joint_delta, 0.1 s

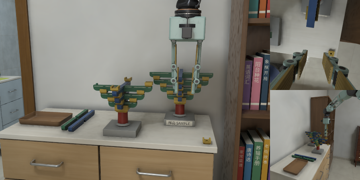R joints 44 49 66 0 66 -44, 729 -661 200, 0 1 -100, 1 -100 -1, 44. Torso joints 221. Camera -260 -678 378, 96 19 -19, 20 -98 -1

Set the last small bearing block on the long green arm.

R518526490495477484500
